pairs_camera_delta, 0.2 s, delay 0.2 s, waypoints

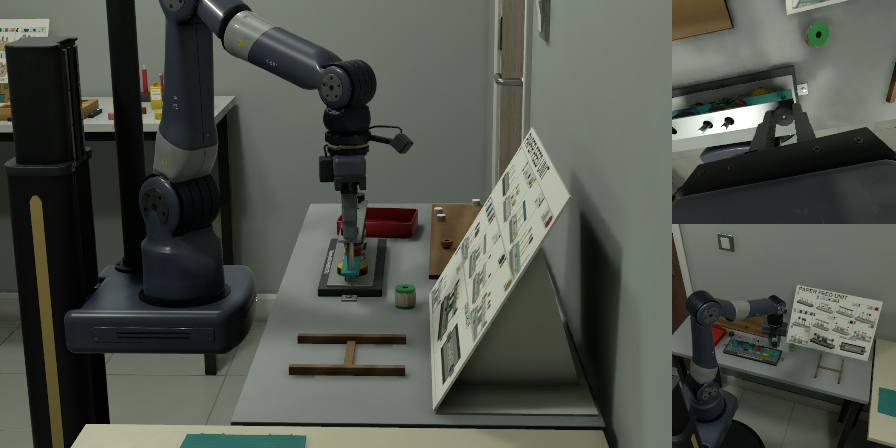R 21 7 1734, 2 96 26, 4 26 -96, 27. Base. Camera 570, -2 -96 -27

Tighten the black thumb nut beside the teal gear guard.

position x=+0 y=+0 z=+0 rotation rx=-0.2 ry=+1.7 rz=+0.3 grip=+10 | base forward=+0 left=+0 turn_left=+0.0
